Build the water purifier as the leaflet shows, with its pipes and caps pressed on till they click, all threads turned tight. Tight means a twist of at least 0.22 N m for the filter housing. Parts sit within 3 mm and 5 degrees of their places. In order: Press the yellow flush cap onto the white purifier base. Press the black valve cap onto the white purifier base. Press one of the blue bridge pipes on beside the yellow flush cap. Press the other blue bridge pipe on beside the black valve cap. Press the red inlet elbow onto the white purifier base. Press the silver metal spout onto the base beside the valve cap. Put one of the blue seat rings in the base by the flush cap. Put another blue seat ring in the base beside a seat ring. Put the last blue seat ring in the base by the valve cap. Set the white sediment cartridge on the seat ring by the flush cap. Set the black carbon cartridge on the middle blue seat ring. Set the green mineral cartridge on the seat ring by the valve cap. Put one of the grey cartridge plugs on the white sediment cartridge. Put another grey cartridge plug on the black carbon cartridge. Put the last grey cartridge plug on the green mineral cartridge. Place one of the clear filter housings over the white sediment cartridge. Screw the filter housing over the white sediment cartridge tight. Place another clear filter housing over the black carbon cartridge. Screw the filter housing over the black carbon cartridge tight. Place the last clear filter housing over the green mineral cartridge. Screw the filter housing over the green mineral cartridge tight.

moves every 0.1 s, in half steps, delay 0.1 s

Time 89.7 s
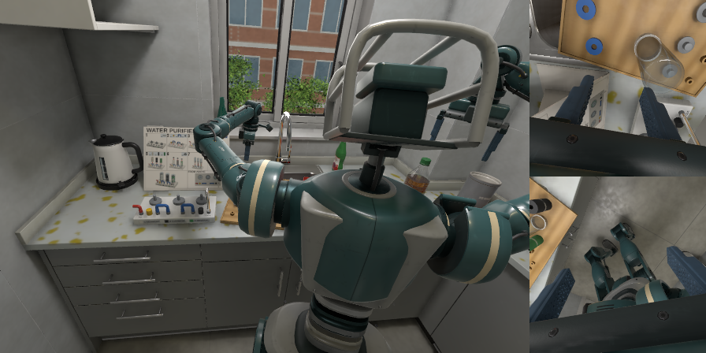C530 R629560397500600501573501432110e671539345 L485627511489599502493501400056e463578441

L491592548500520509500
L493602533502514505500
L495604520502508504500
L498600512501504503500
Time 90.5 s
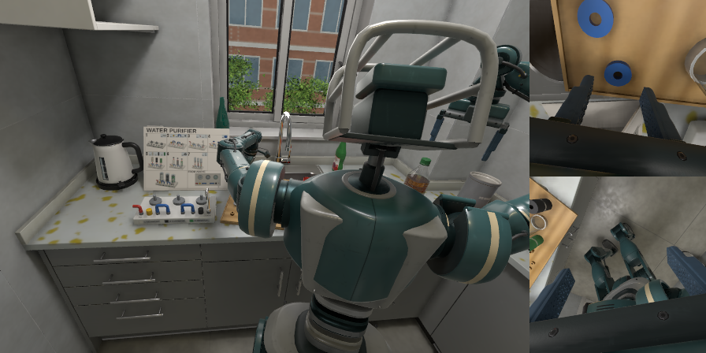C530 R629560397500600501573501432110e671539345 L483660519484599503481500402056e476594446

hold
hold
L497520501
L496540500
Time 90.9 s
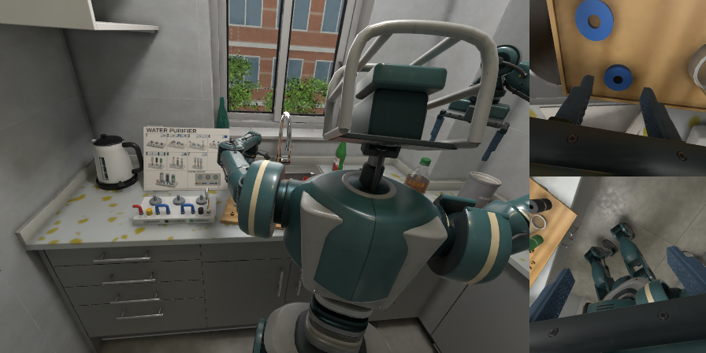C530 R629560397500600501573501432110e671539345 L483661519484599504481500402056e476595445

L496540500
L496526500
L497512501
hold
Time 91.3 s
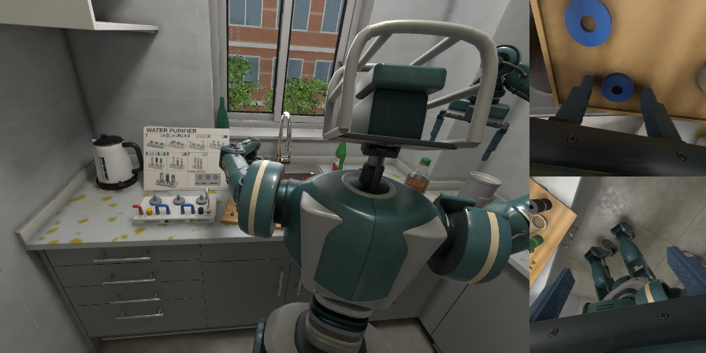C530 R629560397500600501573501432110e671539345 L482668519483599503481500402056e477598445

hold
L500500500500500500468
hold
hold
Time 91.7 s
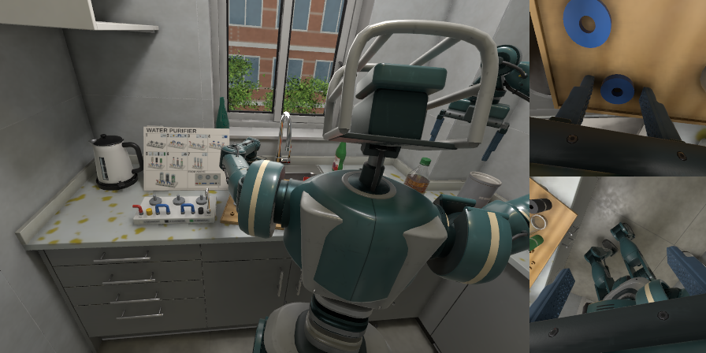C530 R629560397500600501573501432110e671539345 L482668519484599504481500402046e477598445

hold
hold
hold
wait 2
L500478500e495480502
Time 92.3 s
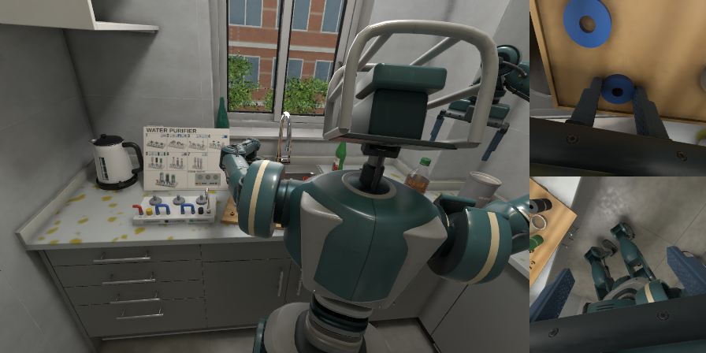C530 R629560397500600501573501432110e671539345 L482668519484599504481500402037e477598445

L498452499
L495422497
L488408493
L467410481
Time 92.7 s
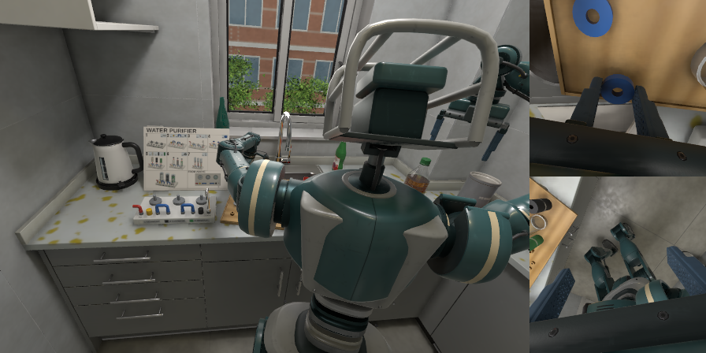C530 R629560397500600501573501432110e671539345 L481654519484599504481501402037e472590445

L444428466
L423456454
L413482446
L410496444e420492443
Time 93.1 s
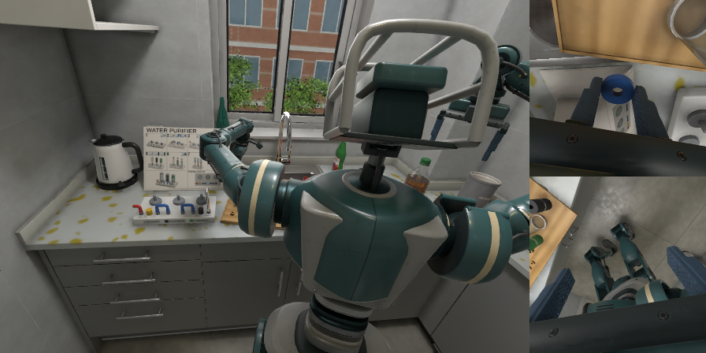C530 R629560397500600501573501432110e671539345 L468643511484599504481501402037e454585436

L409500446e428492441
L405502444
L406504442
L406502442
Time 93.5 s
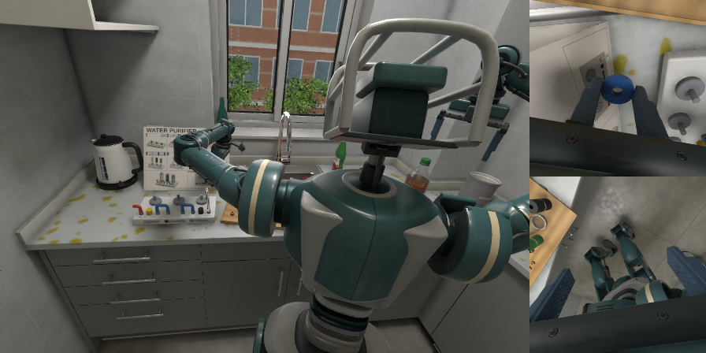C530 R629560397500600501573501432110e671539345 L446644497484599504481501402037e440585423

L406502442
L407502445
L407502445
L407504445
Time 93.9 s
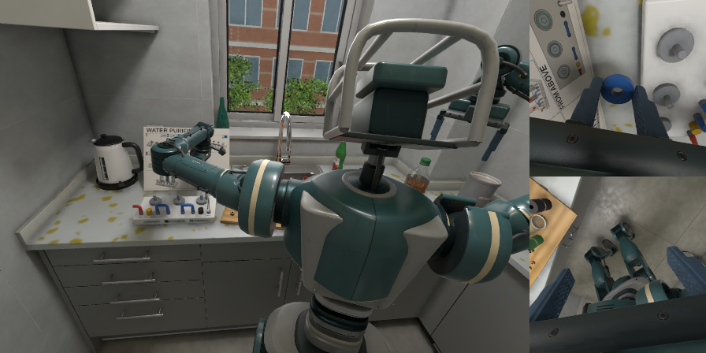C530 R629560397500600501573501432110e671539345 L429644487484599504481501402037e430585409

L410504444
L410504444
L409508446
L410514447
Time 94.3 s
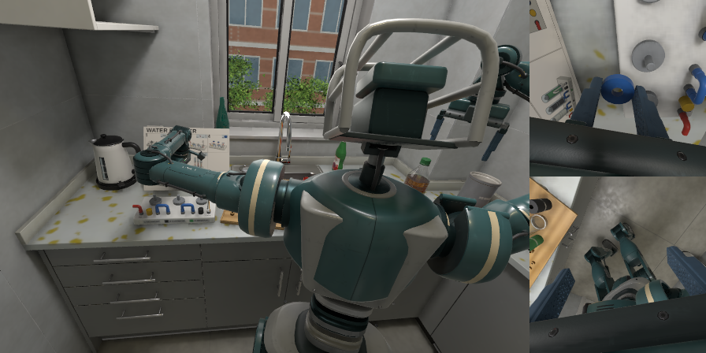C530 R629560397500600501573501432110e671539345 L408645473484599504481501402037e425586397

L416522450499500502500
L437528462
L459532475
L482520487
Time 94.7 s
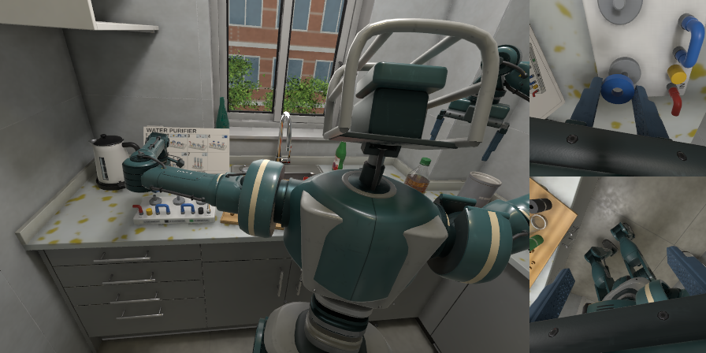C530 R629560397500600501573501432110e671539345 L394650464483598504481500402037e423586392

L493508496
L500500500
hold
L502502501
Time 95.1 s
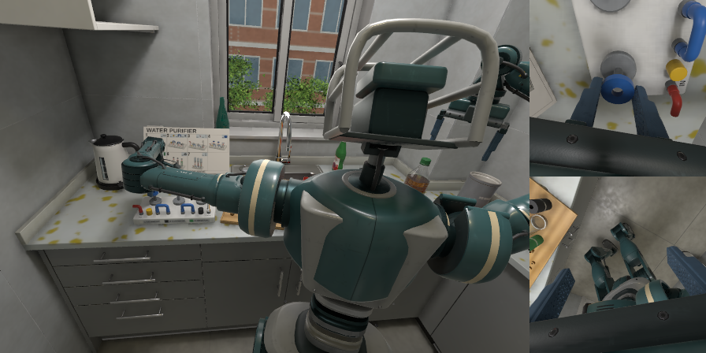C530 R629560397500600501573501432110e671539345 L393651464483598504481500402037e423586391

L502512501
L502522501
L502528501
L502530501
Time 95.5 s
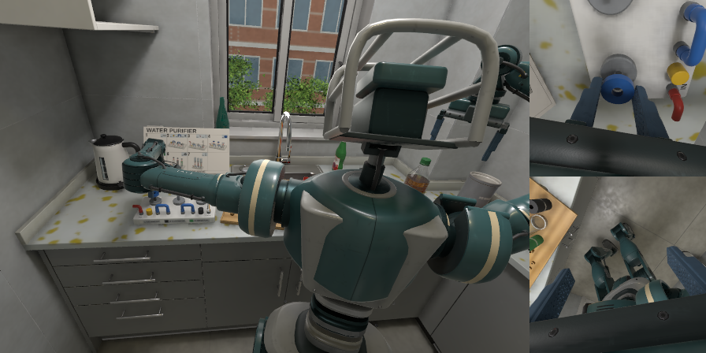C530 R629560397500600501573501432110e671539345 L393655464483598504481500402037e424586392

L500528500501500498500
L500520500
L500512500
hold
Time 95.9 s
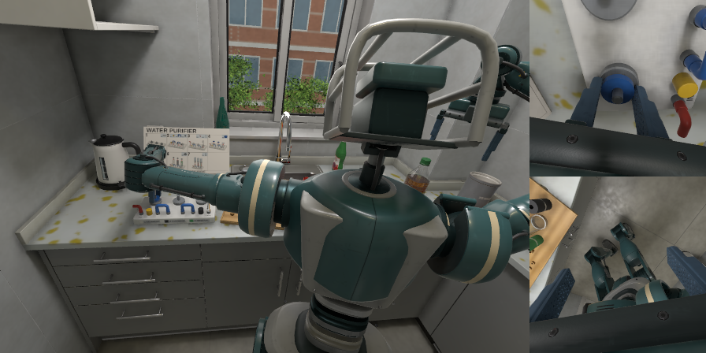C530 R629560397500600501573501432110e671539345 L393660464483599504481501402037e424587393

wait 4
L502500501
L502502501
hold
hold
L502502501500500500514
hold
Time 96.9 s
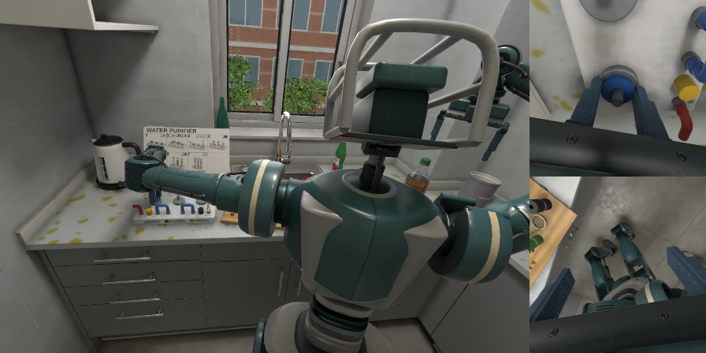C530 R629560397500600501573501432110e671539345 L393660464483598504481501402037e424587393

hold
hold
hold
hold
L508476502500502500505
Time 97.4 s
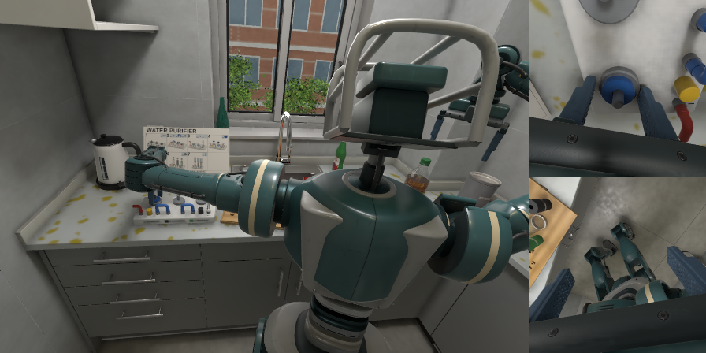C530 R629560397500600501573501432110e671539345 L393660464483598504481501402051e424587393

L522456510500506500500
L551452527498514499500
L578464542498522499500
L594474553498526499500
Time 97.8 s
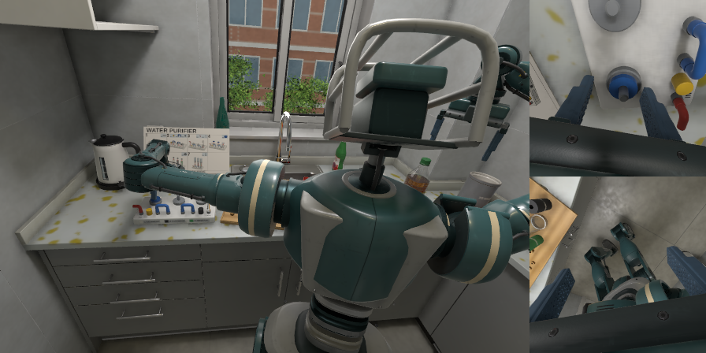C530 R629560397500600501573501432110e671539345 L403652470484599505472500404056e424586394

L597482555498528499500
L598488553499528497500
L598492553499528497500
Re499500502 L600494554499528497500e524494555
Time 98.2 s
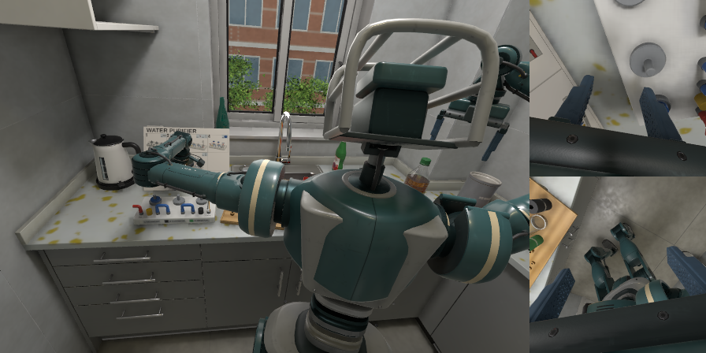C530 R629560397500600501573501432110e671539345 L421649480486599507455500411056e428587403

L601494557500528500500e531492559
L601490557501528498500e534492558
L604494556501530498500
L602494555501530498500
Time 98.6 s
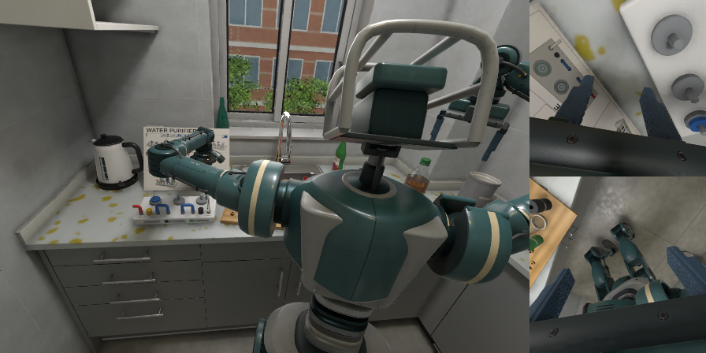C530 R629560397500600501573501432110e671539345 L443647492489599509438500422056e435585416

L602494555500528500500
L599494556502528501500
L601494557502528501500
Re500502500 L601494557503528499500e568494559
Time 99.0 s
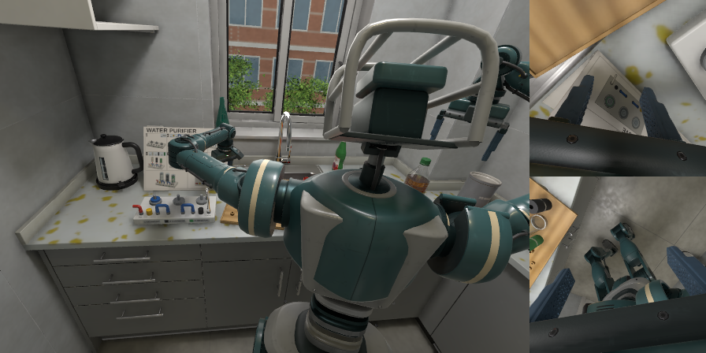C530 R629560397500600501573501432110e671539345 L467646506491599512421501439056e447585429

L602498555503528499500
L600506554502528501500
L598520553502528501500
L590540551502526501500
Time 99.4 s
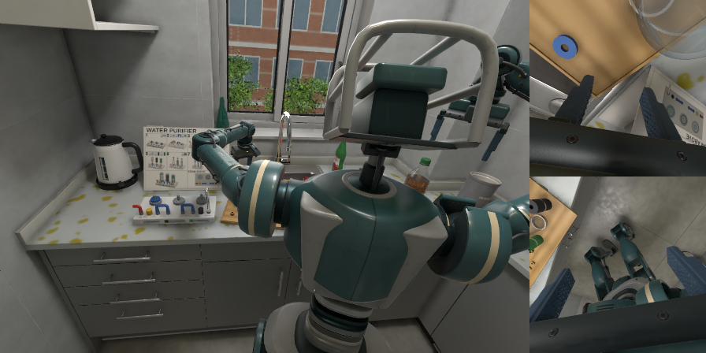C530 R629560397500600501573501432110e671539345 L486647516493599514411501454056e464586441

L578556544502522501500
L550562529502514501500
L524558514503508499500
L506536506
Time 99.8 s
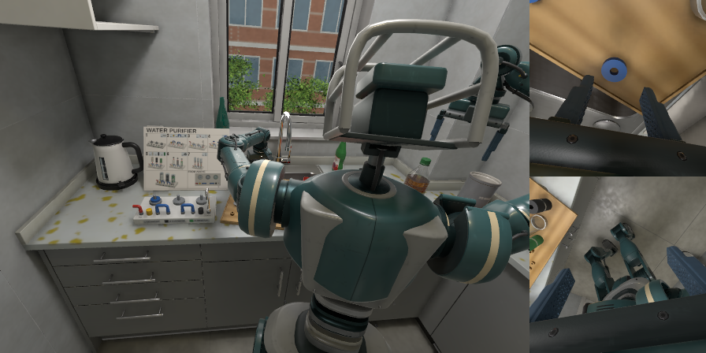C530 R629560397500600501573501432110e671539345 L500659525495599516405501467056e478593446

hold
hold
L498500499
L497504501
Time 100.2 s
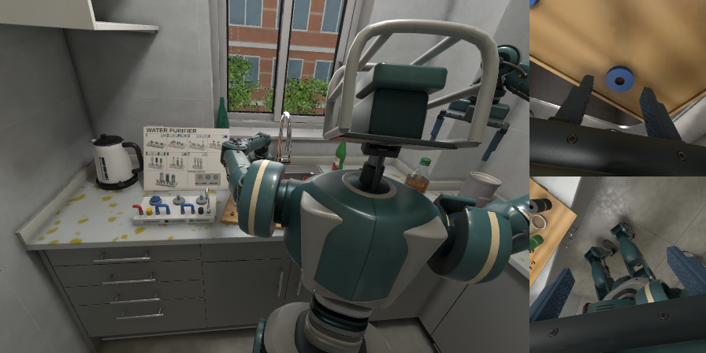C530 R629560397500600501573501432110e671539345 L500661525495598517405501468056e478594446

L496520502
L495536504
L495538504
L498526503
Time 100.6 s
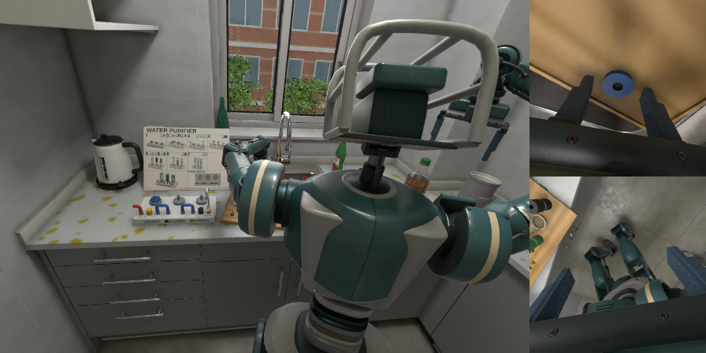C530 R629560397500600501573501432110e671539345 L499667525495599517405501468056e480597446

L501514503
hold
hold
L500502500500500500468
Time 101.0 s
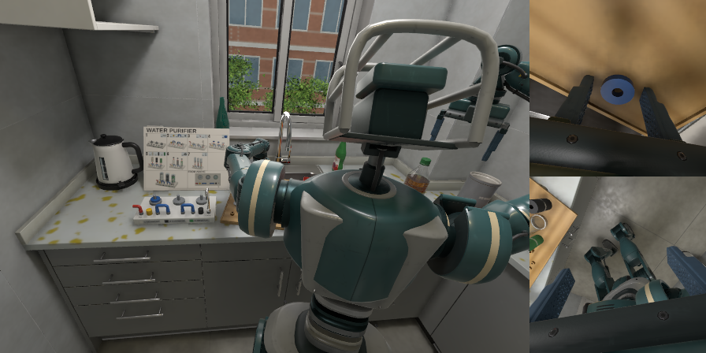C530 R629560397500600501573501432110e671539345 L499668526495598517405501468056e481598446

hold
hold
hold
hold
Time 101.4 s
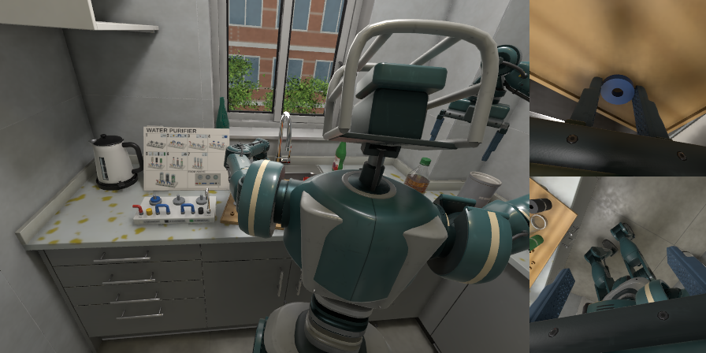C530 R629560397500600501573501432110e671539345 L499668526495598517405501468036e481598446

hold
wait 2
L498478499e490480501
L493450496
L479422488500496500500
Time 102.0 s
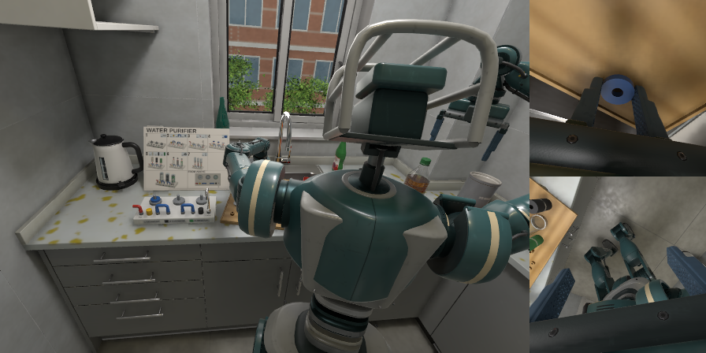C530 R629560397500600501573501432110e671539345 L498663526495598517405501468036e479594446

L465414476500494500500
L446420462500492500500
L427438450498490499500
L415458443498488499500
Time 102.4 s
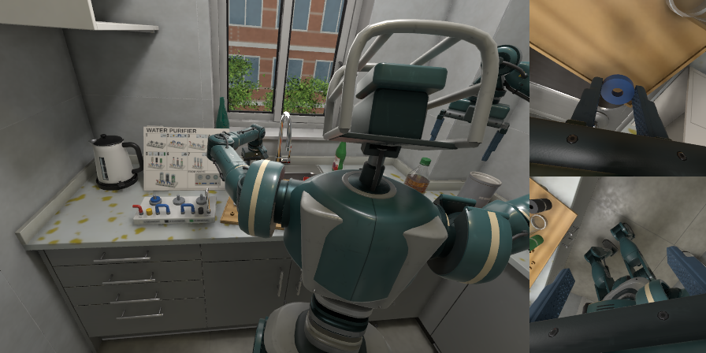C530 R629560397500600501573501432110e671539345 L486646516494598517408501462036e462586440

L410474440498486499500
L407488436497486501500e418490438
L407496436497486501500e426492435
L407502433500486500500e429496430
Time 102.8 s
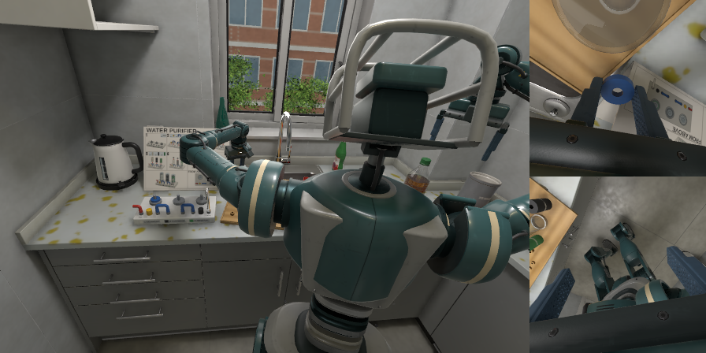C530 R629560397500600501573501432110e671539345 L467644503493599515412501452036e444584427

L408504434500486500500
L407502436500488500500
L407502436497488501500
L409504437497486501500
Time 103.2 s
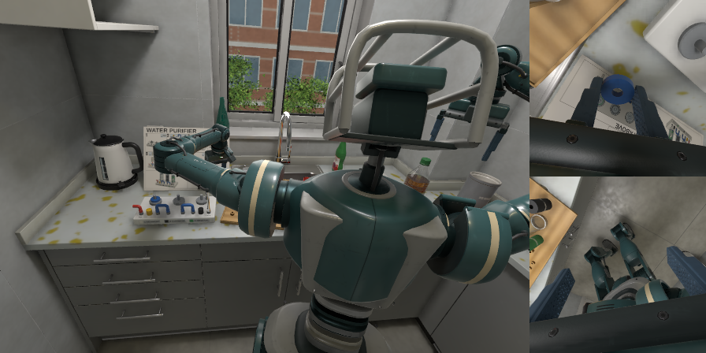C530 R629560397500600501573501432110e671539345 L450644490491598515416501445036e432585412

L411504438500486500500
L411506438500488500500
L411508438500488500500
L413514439500488500500
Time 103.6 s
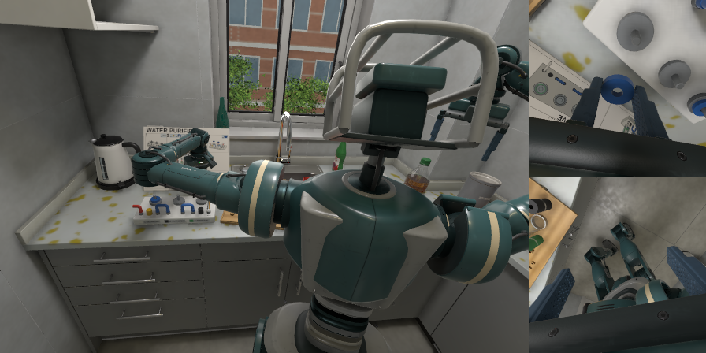C530 R629560397500600501573501432110e671539345 L431645477490598514422501438036e425586396

L417520444500488500500
L437530457499490502500
L458534469499492502500
L480522486
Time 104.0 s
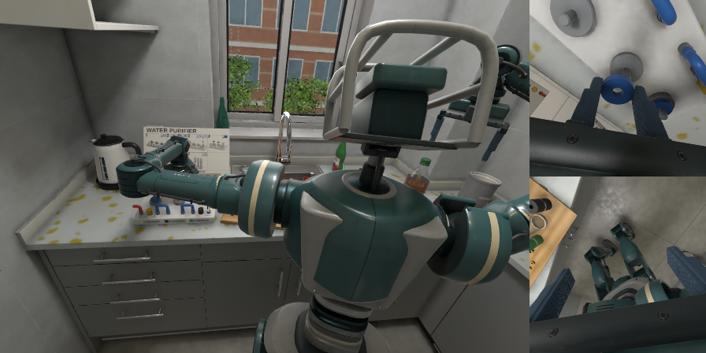C530 R629560397500600501573501432110e671539345 L417651467488598513427500432036e422587386

L493508496
hold
hold
L502510501
L501522503
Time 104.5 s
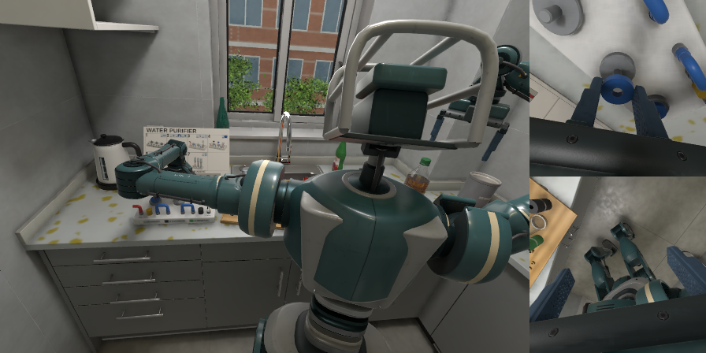C530 R629560397500600501573501432110e671539345 L416652467488598513427500432036e422587386

L501528503
L500530500498500499500
L500528500
L500522500
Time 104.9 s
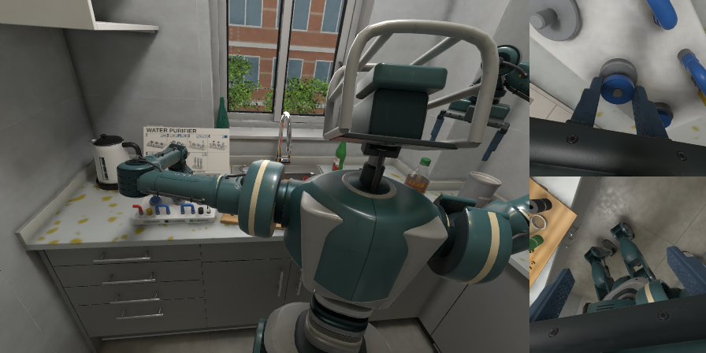C530 R629560397500600501573501432110e671539345 L416658467489599513427500432036e422587388

L500512500
hold
hold
L500500500500500500515
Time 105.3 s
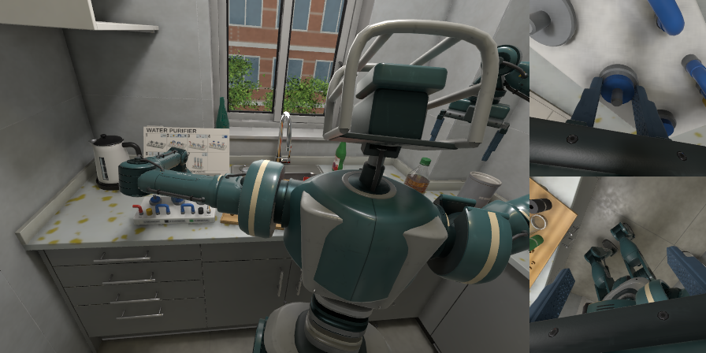C530 R629560397500600501573501432110e671539345 L416660467489599513427500432036e423587388

hold
hold
hold
hold
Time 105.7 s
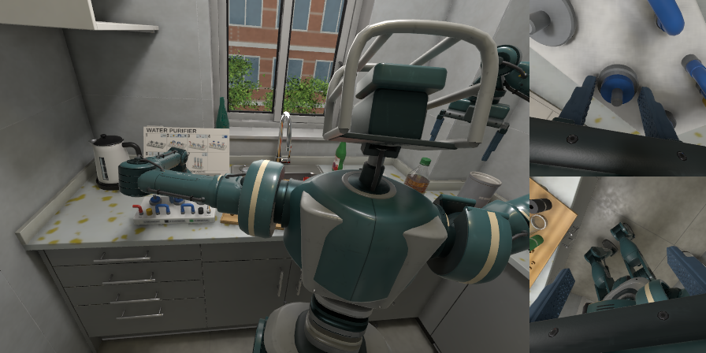C530 R629560397500600501573501432110e671539345 L416660467489599513427500432051e423587388

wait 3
L505478498500498500505
L514456499503492499500
L531448499504480498500
L545454498504470498500
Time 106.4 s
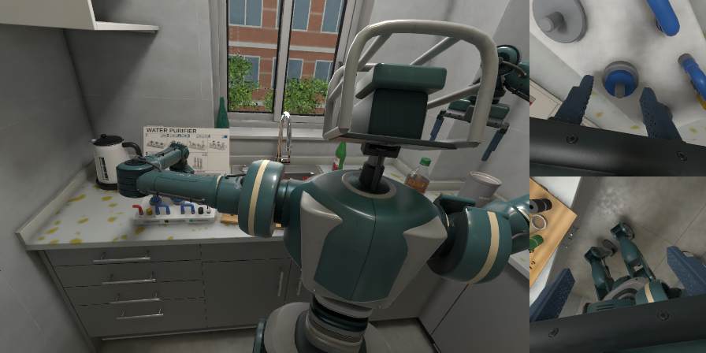C530 R629560397500600501573501432110e671539345 L420653467489598513432502427056e422586386

L553464500505466496500
L555472501505464496500
L554478503505464496500
L554480503506464497500
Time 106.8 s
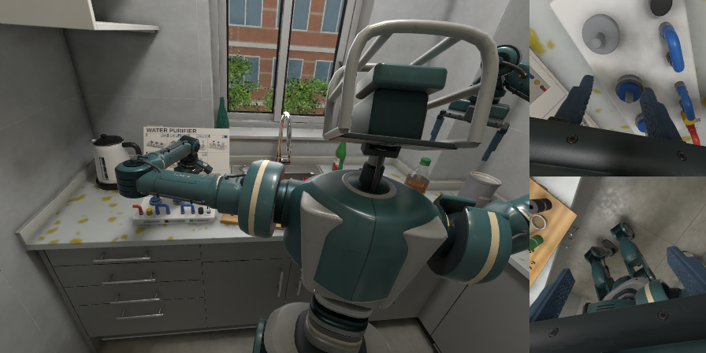C530 R629560397500600501573501432110e671539345 L431646467488598514453507412056e422586387

L553482505506464497500
L554482506506464494500
L556482506506464494500
L554482506506464494500
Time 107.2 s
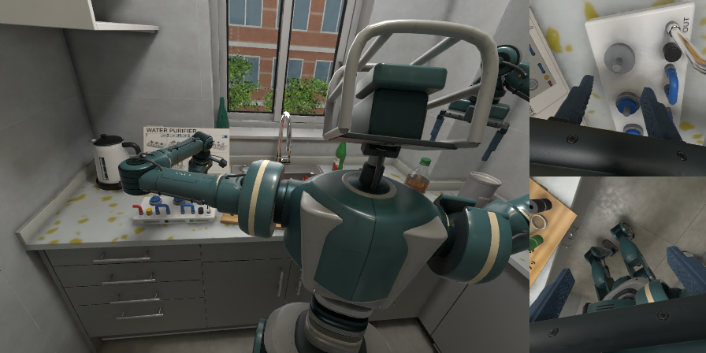C530 R629560397500600501573501432110e671539345 L444642468487598515481512403056e423586391

L553482507506462497500
L552482509507462495500
L554484510506462494500
L554484510506464494500
